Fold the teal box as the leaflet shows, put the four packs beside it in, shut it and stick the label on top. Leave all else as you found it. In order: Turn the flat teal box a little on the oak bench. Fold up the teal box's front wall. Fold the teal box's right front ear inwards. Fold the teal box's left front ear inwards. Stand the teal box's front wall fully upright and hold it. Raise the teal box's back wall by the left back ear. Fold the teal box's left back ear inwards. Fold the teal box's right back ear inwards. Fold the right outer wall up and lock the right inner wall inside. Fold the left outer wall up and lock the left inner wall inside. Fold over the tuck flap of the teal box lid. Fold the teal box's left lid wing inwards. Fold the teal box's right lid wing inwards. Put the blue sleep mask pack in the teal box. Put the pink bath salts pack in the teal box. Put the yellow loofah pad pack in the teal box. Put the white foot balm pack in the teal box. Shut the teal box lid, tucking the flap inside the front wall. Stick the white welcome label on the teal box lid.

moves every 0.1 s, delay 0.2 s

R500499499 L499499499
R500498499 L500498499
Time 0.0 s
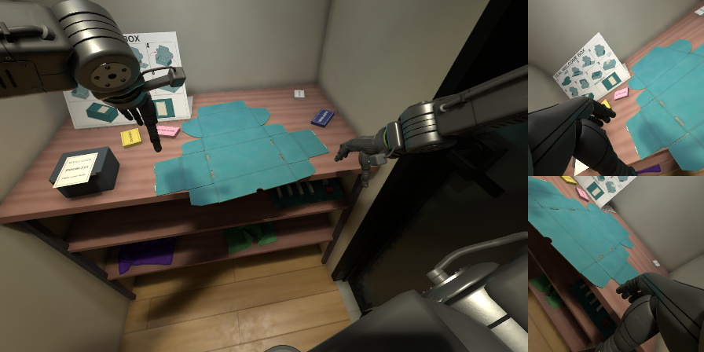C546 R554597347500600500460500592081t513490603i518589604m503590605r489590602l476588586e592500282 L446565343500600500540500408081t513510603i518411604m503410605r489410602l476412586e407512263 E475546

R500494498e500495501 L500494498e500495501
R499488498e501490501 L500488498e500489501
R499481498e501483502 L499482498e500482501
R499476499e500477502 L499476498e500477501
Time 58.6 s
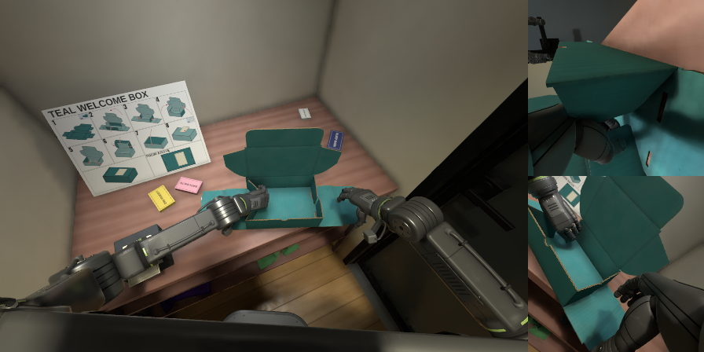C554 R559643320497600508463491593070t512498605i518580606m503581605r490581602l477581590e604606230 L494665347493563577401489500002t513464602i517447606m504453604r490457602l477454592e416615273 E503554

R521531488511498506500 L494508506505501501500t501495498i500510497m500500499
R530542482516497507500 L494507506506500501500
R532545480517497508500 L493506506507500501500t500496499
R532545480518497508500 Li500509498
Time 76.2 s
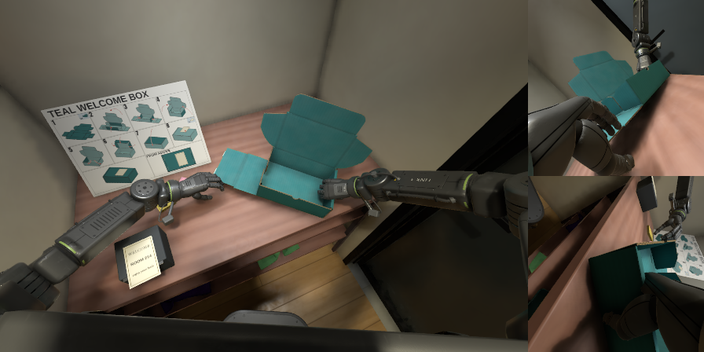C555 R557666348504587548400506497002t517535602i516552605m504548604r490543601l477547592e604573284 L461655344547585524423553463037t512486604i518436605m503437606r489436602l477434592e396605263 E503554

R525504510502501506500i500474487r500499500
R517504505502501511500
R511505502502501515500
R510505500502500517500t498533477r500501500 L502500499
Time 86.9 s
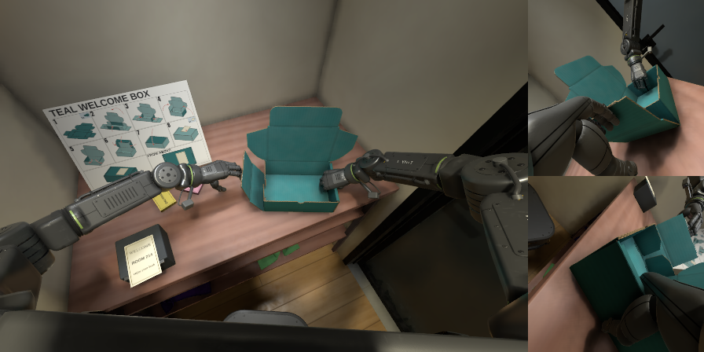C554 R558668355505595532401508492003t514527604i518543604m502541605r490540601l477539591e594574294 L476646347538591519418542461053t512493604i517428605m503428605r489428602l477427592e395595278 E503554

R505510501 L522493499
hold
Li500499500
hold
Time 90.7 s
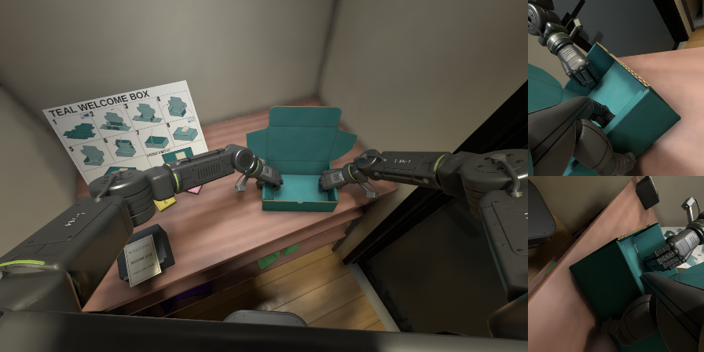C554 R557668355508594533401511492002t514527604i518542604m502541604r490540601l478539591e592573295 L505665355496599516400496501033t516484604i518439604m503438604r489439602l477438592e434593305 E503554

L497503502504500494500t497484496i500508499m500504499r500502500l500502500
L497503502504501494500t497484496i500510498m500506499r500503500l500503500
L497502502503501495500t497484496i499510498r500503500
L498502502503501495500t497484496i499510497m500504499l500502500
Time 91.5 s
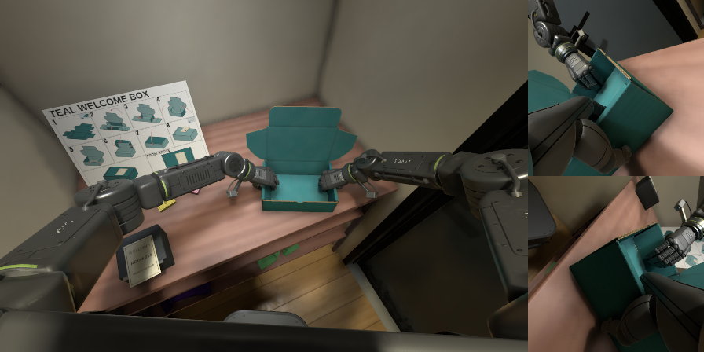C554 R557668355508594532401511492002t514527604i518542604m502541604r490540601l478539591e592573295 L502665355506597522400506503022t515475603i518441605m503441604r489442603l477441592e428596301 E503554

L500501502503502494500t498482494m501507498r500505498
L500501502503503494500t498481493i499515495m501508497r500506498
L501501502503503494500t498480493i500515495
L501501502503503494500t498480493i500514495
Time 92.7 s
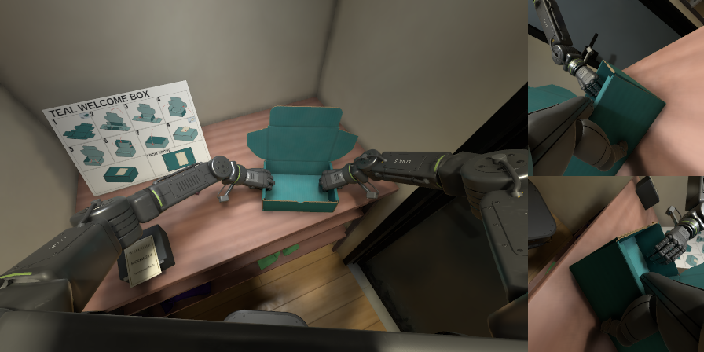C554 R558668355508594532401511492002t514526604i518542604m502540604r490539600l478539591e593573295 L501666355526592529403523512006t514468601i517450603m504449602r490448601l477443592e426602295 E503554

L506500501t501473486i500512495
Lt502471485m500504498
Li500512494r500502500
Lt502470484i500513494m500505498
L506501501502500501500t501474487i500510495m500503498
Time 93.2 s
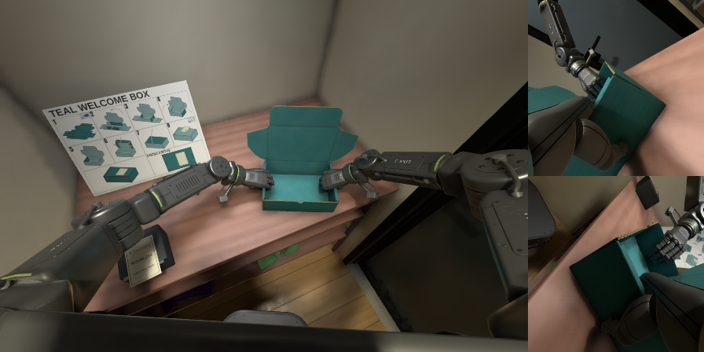C554 R558668355508594532401511492002t514526604i518542604m502540604r490539600l478539591e593573295 L501665355528592528404525513004t513469602i517453603m503451602r490450601l477448592e426603294 E503554

L506502500506498506500t500479491i500507497m500502499
L507504500510496510500t499482493i500505498m500501500
L507505500512495513500t498485495i500504499
L507506499512495513500t498487496e496486511
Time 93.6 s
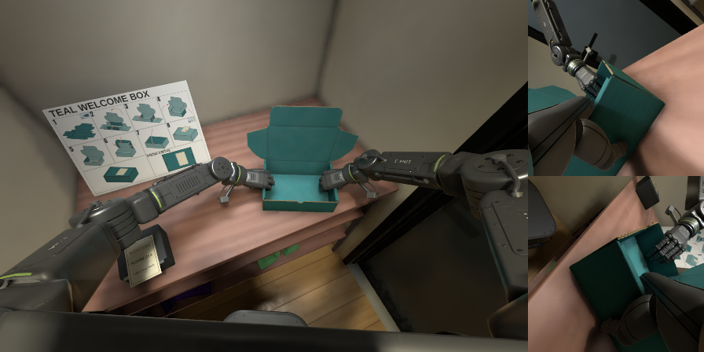C554 R558668355508594532401511492002t514526604i518542604m502540604r490539600l478539591e593573295 L501666355523592532403520512005t513469602i517452603m503451602r490451601l477448592e426602295 E503554

L507508499512496513500t498489497i501503499
L507509500510496511500t502486494m500499500r500501500
L506510501t502486495i500502499
L505512501
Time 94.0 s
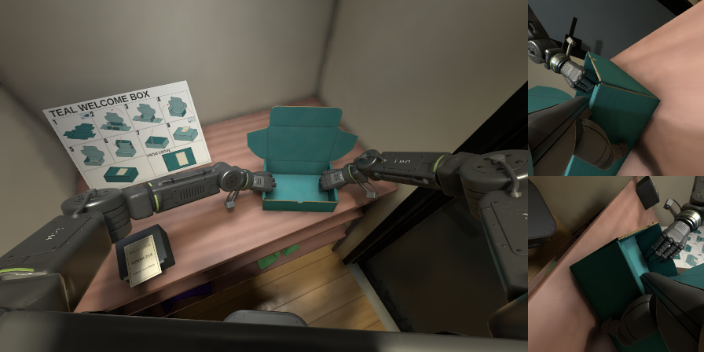C554 R558668355508594533401511492002t514526604i518542604m502540604r490539600l478539591e593574295 L501666355507588546400503508005t512469603i517452603m503451603r490451601l477448592e423598298 E503554

L505514501502500501500t502487495
L505515501t502487496i500501500
Lr500499500
Lt502487496
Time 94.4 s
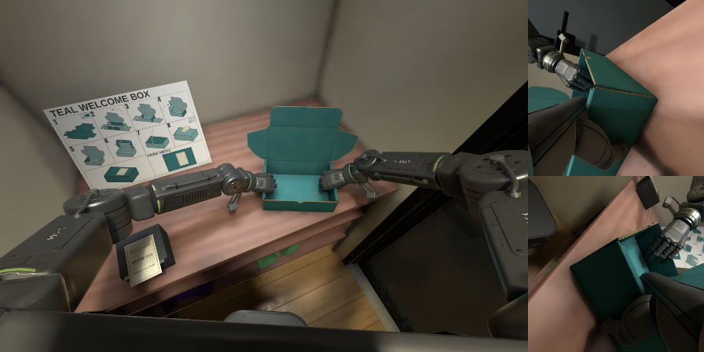C554 R558669355508594533401511492002t514526604i518542604m502540604r490539600l478539591e593574295 L502667356503587549400500507006t512470602i517452603m503450603r490451602l477448592e424598298 E503554

hold
Lr500501500
Lt503488496
hold
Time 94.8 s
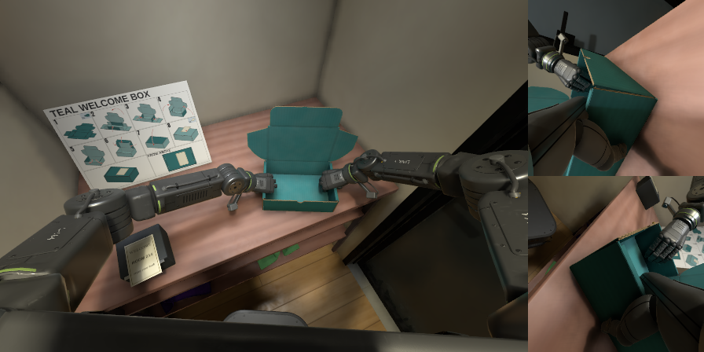C554 R558669355508594533401511493002t514526604i518542604m502540604r490539600l478539591e593574296 L502667355503587549400499507006t512470602i517452603m503450603r490450602l477448592e424598298 E503554

hold
R499505501t504539478i498483491m502491495 L503507501501500500500t504481493i500505498m501502500
R497501501t504537480i499484491m502492495r500499500 L501502500t504479492i500506498
R489500503500497500500t503535482i499485492m501492495 L494501498501497500500t504479491m500502499
R480500505500494500500t503534483i499486493m499492495 L486501495501494500500
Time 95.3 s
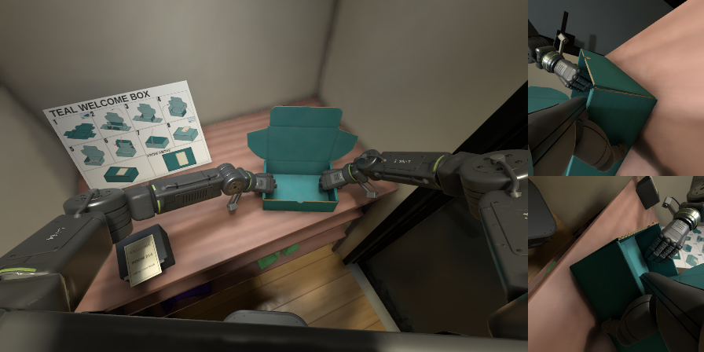C554 R558668355508594533401511492003t514526604i518542604m504541605r490539600l478539591e593574295 L501667355503587548400499507005t512469602i517452603m504451603r490451602l477448592e423598298 E503554

R472500506500492500500t502533484i499487493 L478502492501492500500i500507497
R466500506500491500500t502533485i500488494 L473502489501492499500t504481492
R464500506500491499500t502532485m498493496 L472502489501492499500i500508496r500502499
R465500506500491499500i499488494 L473502489501492499500
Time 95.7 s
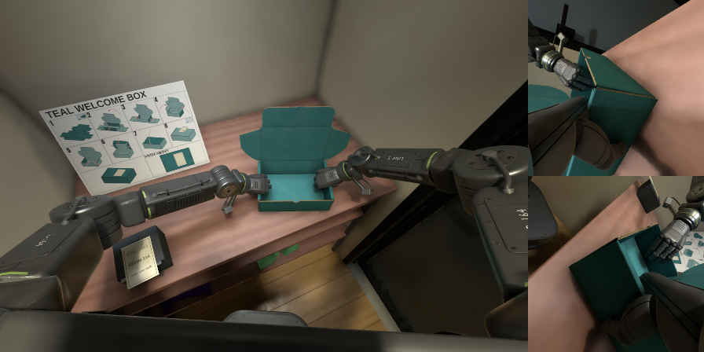C555 R551668356505594533402511486003t515525604i518542604m506540604r490539601l478539591e588573295 L495666352499588548400498500005t512467601i517451604m503450603r490450602l477448592e417599293 E503554

R466500506500491500500 L475502490501491499500
R468501505500492500500t503531486m500494497 L477502490501492499500t502486494i499506498
R476505503500494500500i499488494 L484502492501494499500t501495499i500502500m500501500r500501500
R485509500 Lt500501500i500499500m500499500r500499500l500499500
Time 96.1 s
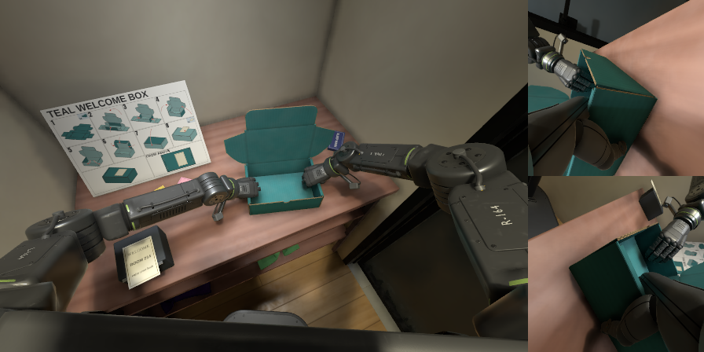C555 R542668359502594533404511476003t514525604i517542604m503541604r490539601l478539591e581575298 L486666349494587548401499490005t512468602i518451603m503450603r489450602l477448592e410601287 E503554

R492510498i498490495m501496497 L497503498t500501500m500498500r500498500l500498500
R495510498m501495497 L499502500500499500500t500502500i500498500m500498500r500498500l500497500
L500500501497498500500t500502500i500498500m500497500r500497500l500497500
L500498502494495501500t501507501i500494501m500494501r500493500l500493500
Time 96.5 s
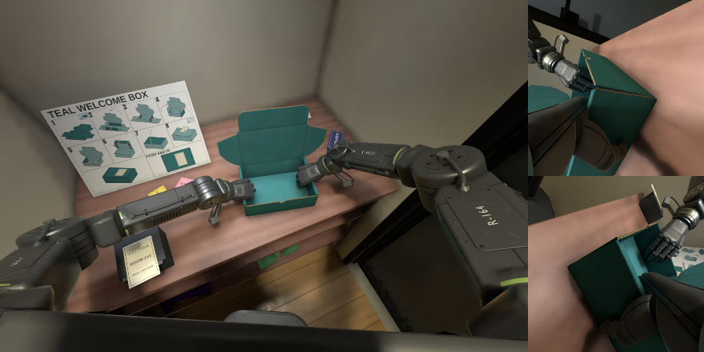C555 R538668360500594534404510473003t515524605i520541603m504540604r490539601l478539591e576578301 L483666349493587548401499486008t512470602i517449604m503448603r489449602l477446592e407602284 E503554

L500496503492493501500t501512502i500492501m500493501r500490500l500491500
L499491503492492500500m500494501
L499476499492492494500i500496501m500496501r500496500
L500460496493491489500t500500501i500500501m500500501r500502500l500502500e483487499
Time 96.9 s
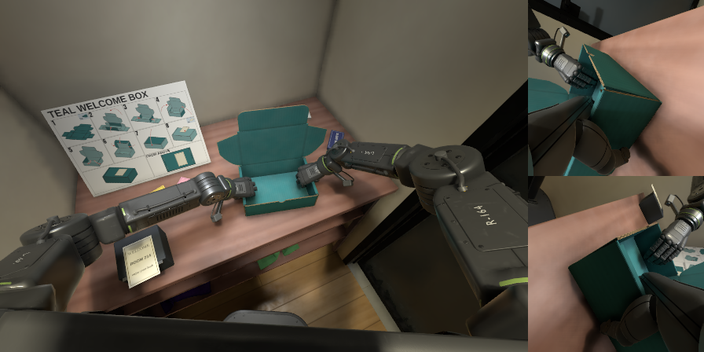C555 R538668360500594533404510473003t514524605i519541603m505540604r490539601l478539591e576578301 L483666349489590542402497482020t512476603i517444604m503443604r489442602l477439592e409602286 E503554

L503451499496488486500t501493500i500502500m500501500
L508449505500485486500t500498500i500502500m500502500r500502500l500501500
L511450510503482486500l500501500
L513451512505481487500
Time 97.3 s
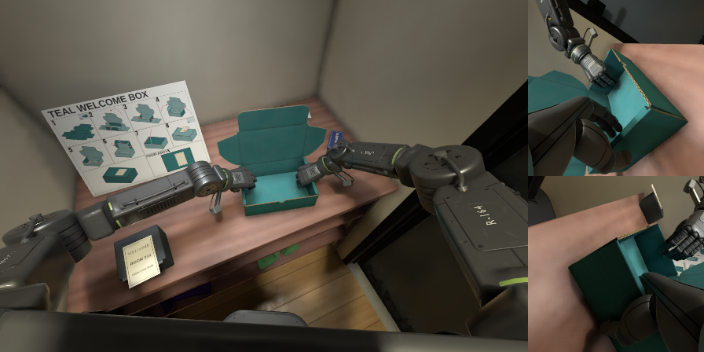C555 R538668360501594533404510473003t514524605i519541603m505540604r490539601l478539591e576578301 L484655348494594534404504471027t513480604i517441605m503440605r489440602l477438592e405599286 E503554

L513451512505481487500
L514451512505481487500
L513451512505481487500
L514452512505481488500
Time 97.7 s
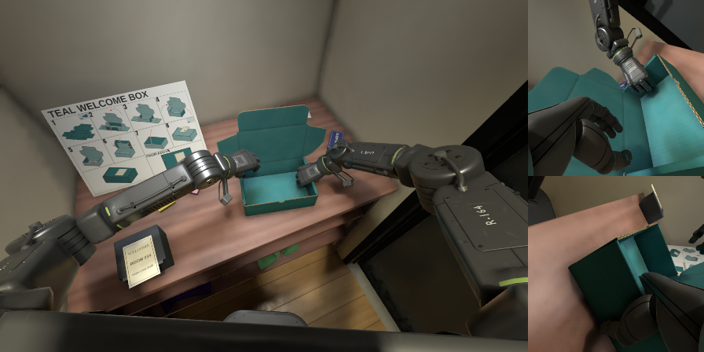C555 R538668360501594533404510472003t514524605i519541603m505540604r490539601l478539591e576578301 L489635352502593538417522449026t512480604i517442605m503441605r489441602l477439592e406601284 E503554

L513452512505481488500
L513451513505481488500
L513451512506481487500
L514451512506481487500
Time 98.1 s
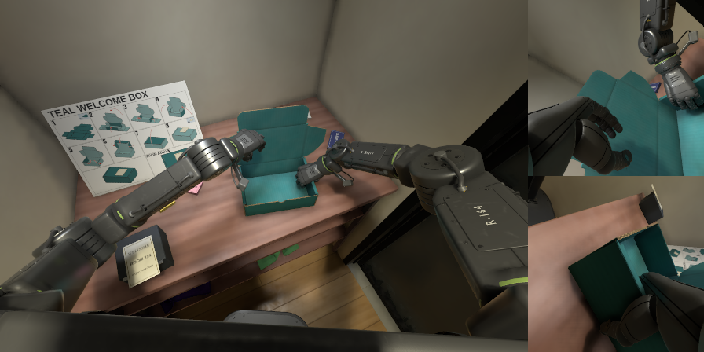C555 R538668360501594533404510472003t514524605i519541603m505540604r490539601l478539591e576578301 L495618356506590543434536434026t512480604i517442605m503441605r489441602l477439592e413605285 E503554

L514452513505481488500
L515454516505481488500
L516463524505481488500e543497518
L517474533505482488500
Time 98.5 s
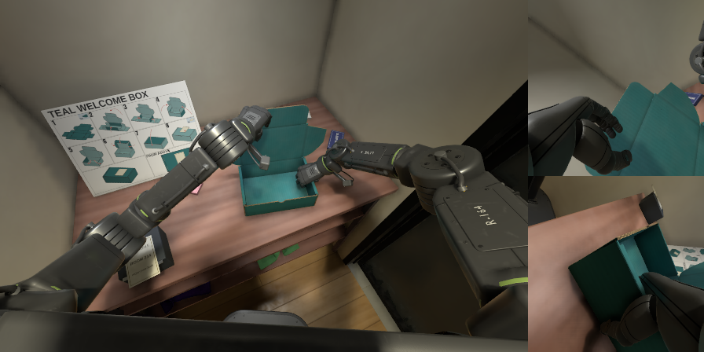C555 R538668360501594533404510472003t514524605i519541603m505540604r490539601l478539591e576578301 L500601360509586550457549424026t512480604i517442605m503441605r489441602l477439592e425608288 E503554

L517490542505484490500
L515501544504487492500
L509506532503492495500
L504505517
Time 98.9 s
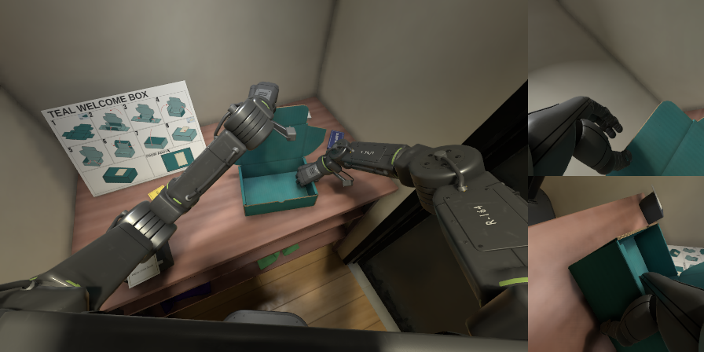C555 R537668360501594533404510473003t514524605i519541603m505540604r490539601l478539591e575578301 L507592372509582556481557420026t512480604i517442605m503441605r489441602l477439592e440607294 E503554

hold
hold
hold
hold
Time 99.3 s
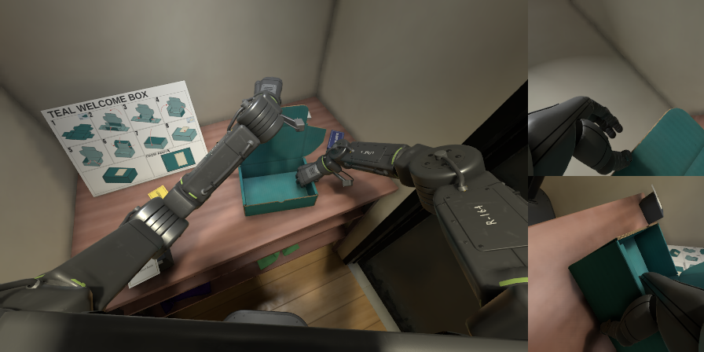C555 R537668360501594533404510473003t514524605i519541603m505540604r490539601l478539591e575578301 L509593378509581558487559420026t512480604i517442605m503441605r489441602l477439592e446606295 E503554

hold
L497501501
L495501501
L494501501
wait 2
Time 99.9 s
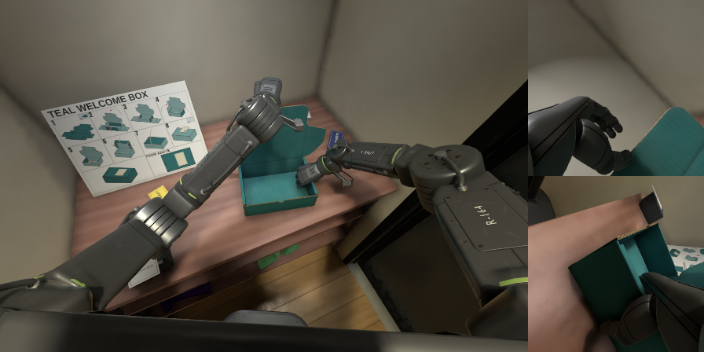C555 R537668360501594533404510472003t514524605i519541603m505540604r490539601l478539591e575578301 L508593378509581558487559420026t512480604i517442605m503441605r489441602l477439592e446606295 E503554

L498500501
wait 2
R497510499t503536482i497488494m500494496r500499500 L502509499498501500500t500496500i500505500m500505500r500505500l500505500
R498510499t505543475i497484491m500491495r500498499 L504518497496501500500
Rt505544473i497483490 L504524497496501500500i500505500m500505500r500505500l500505500
Ri498482489m499491494r501497499 L502523498t500497500i500505500m500505500r500505500l500506500
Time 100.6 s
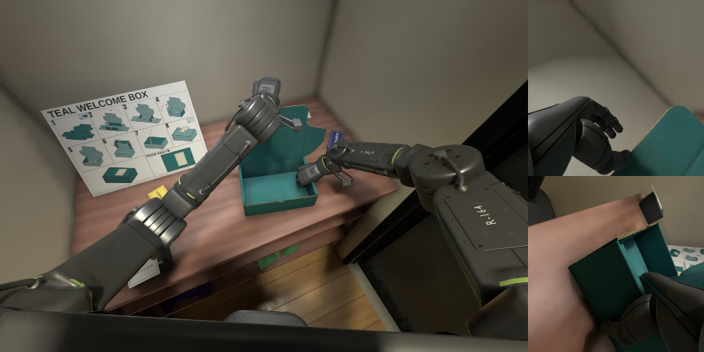C555 R537668360501594533404510472003t514525604i519541603m505540604r490539601l478539591e575578301 L508594378509581558487559420024t512479604i517443605m503443605r489442602l476440592e445606295 E503554

L500515499t500497500i500505500m500505500r500505500l501506500
L499508500t500497500i500506500m500505500r500505500l501507500
Lt500497500i500506500m500505500r500505500l500506500
Lt500496500m500505500r500505500l500506499
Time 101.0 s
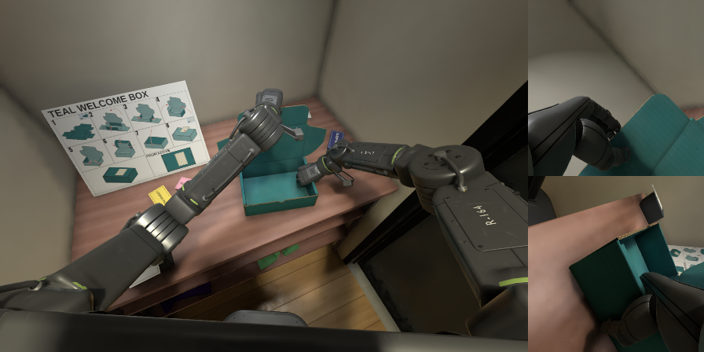C555 R538668360501594533404510472003t514525604i517541603m504540604r490538601l478539591e576578301 L510601377509583555486556418013t513475604i517450606m503449605r489449602l476448592e446608292 E503554

Lt500501500i500501499m500505500r500505500
Lt501493498i500507497m500502499r500507500l500505500
Lt502476490i499516493m501505497
Lt505463478i498523489m501508494
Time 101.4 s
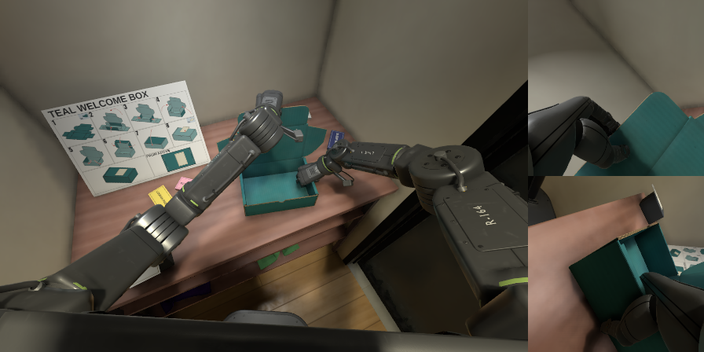C554 R538668361501594533404510472003t514525604i517541603m504540603r490538601l478539591e576578301 L510602377509583555486556418007t513473605i518452606m503456605r489455602l477455591e446608292 E503554

L499501498504500499500t506461474i498524487m501508494
L500501494508500499500t505462475i497524487m500507496r500501500e493507492
L500501492512500499500t505463476i498525487m499508496r500501500l500501500
L500501491513500498500
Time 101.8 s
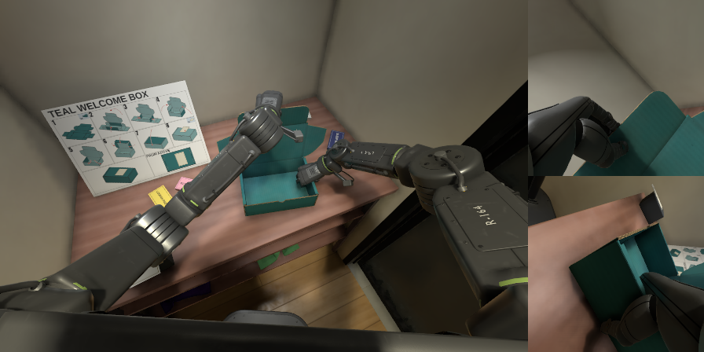C554 R538668361501594533404510472003t514525604i517541603m504540603r490538601l478539591e576578301 L510602377509583555486556418000t514469603i518455605m504459603r489460602l476458592e446609292 E503554

L500503490513501498500i498525486
L500504488513501498500
L500505488513501498500
L500507488513500498500
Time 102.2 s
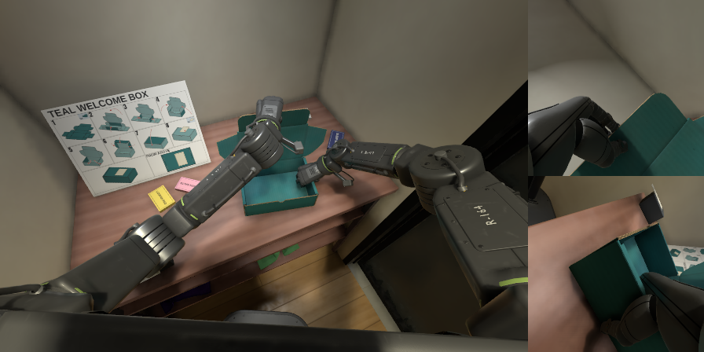C555 R538668361501594533404510473003t514525604i517541603m504540603r490538601l478539591e576578301 L510602373511574566488567427000t513468603i517455605m502460603r489461602l476459592e443612287 E503554

L500509489513500498500
L500512488513500498500
L500514488513500498500
L500516489513500498500t505465477i498526485m502509494
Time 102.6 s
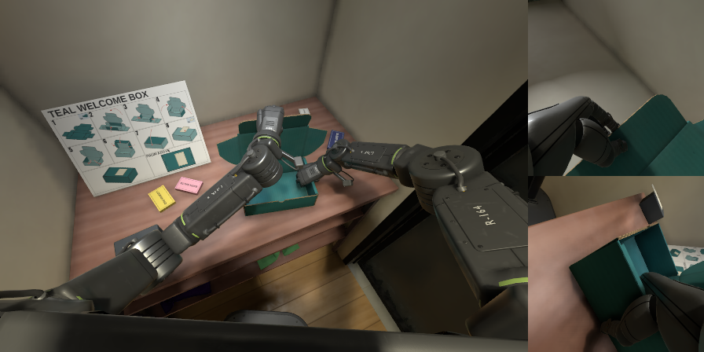C554 R538668361501594533404510473003t514525604i517541603m504540603r490538601l478539591e575578301 L510603370513565575489576436000t513467603i517455605m502460603r489461602l476459592e442617281 E503554

L500518491513500498500m503510494r502506497e498509483
L500520493513500498500e497507486
L500522494512500498500t505467478r502508496
L500523495512500498500
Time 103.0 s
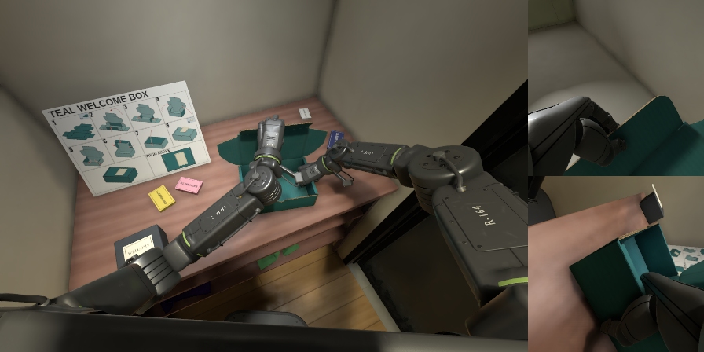C554 R538668361501594533404510473003t514525604i517541603m504540603r490538601l478539591e575578301 L511606365514550585492587451000t513466602i518455605m504458603r489460603l476459592e442621274 E503554

L499524496511500498500
L499524499511500498500i498523487
L498524500511500498500t506464476
L498523501511501498500i498520488r502508496
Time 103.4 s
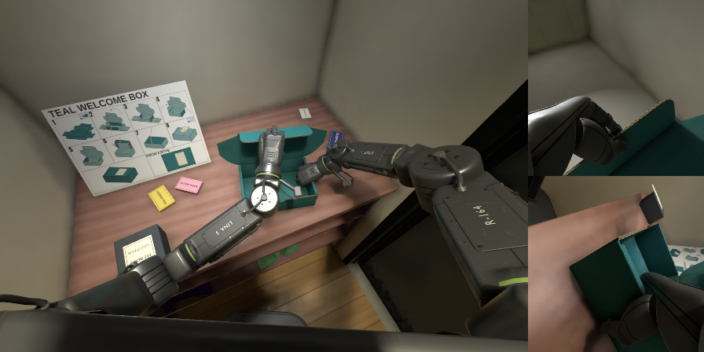C554 R538668361501594533404510473003t514525604i517541603m504540603r490538601l478539591e575578301 L512611362515536592493593464000t512468603i517458605m502459603r489460603l477459592e441622271 E503554

L498518502507501498500
L498512503501501498500t505470484i498516492m502510495r501507496
L498500503491500499500t501489496i499506497m501504498r500503499
L499489503482500501500t500501500i499500500m498501500r500501500l500499500
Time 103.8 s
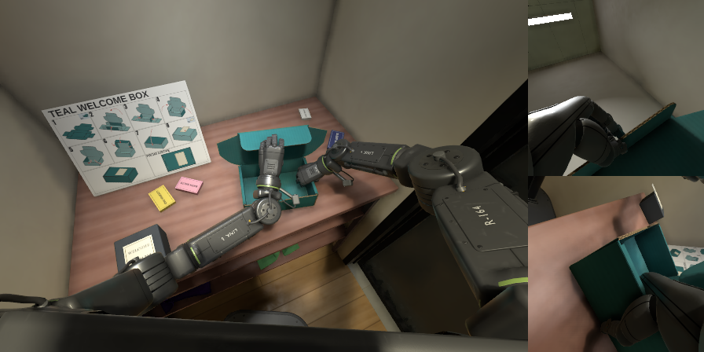C554 R538668361501594533404510473003t514525604i517541603m504540604r490538601l478539591e575578302 L512616362516522596495598479000t512468603i518458605m502456603r490458603l477459592e441621273 E503554

L498480505477500502500t500501500i500499500m497500500r501500500l500498500e502504491
L498475507476500502500t500501500i500499500m499498500r500499500l500497500e500499502
L498473507478501502500t500502499i500498499m499497500r500498500l500497500e501494511
L498474502481501502500t500505499i500493499m499494500r500493500l500493500e501494513
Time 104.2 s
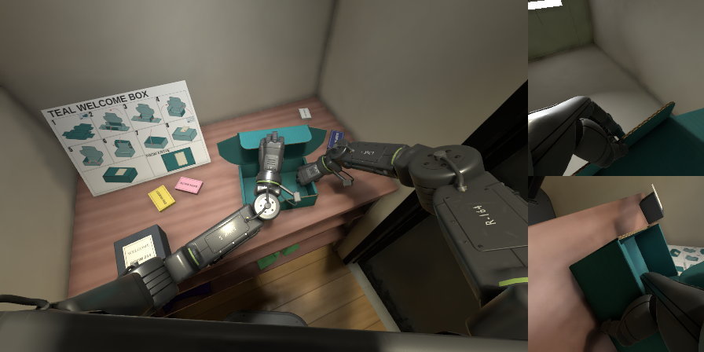C554 R538668361501594533404510472003t514525604i517541603m504540603r490538601l478539591e576578301 L512614362515532594494595468001t512470604i517457605m502457603r489458603l477459592e441622270 E503554

L495473484485500502500t500506500i500490499m500492501r500485501l500486500e498498504
L490476466488499502500t501504501i500492500m501493501r500490499l500489500e494503492
L478493460489497501500i500496501m501495501l500493500e485507480
L465514463487495501500m501498501e481510468
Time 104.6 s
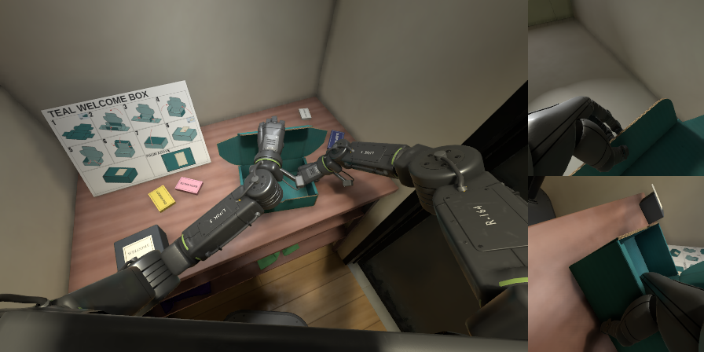C555 R538668360501594533404510472003t514525604i517541603m504540603r490538601l478539591e576578301 L511605361513556582491583444012t512474603i518449604m501450604r489450604l477450592e441621273 E503554

L456530469486493501500m501499501e476510462
L453537473485493501500
L453540475485493501500
L453540476485493501500
